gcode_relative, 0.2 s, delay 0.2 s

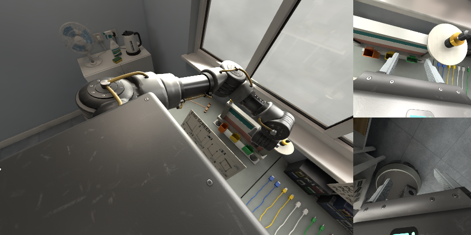R 59 -402 654, 0 0 -100, -71 -71 1, 110. L 599 8 1017, 59 -1 -80, -1 -100 0, 68. Base. Head 55 57. Camera 91 57 1610, 32 45 -83, 82 -58 0

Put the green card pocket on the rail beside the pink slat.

T2 G91 G1 X-11.9 Y2.5 Z25.0
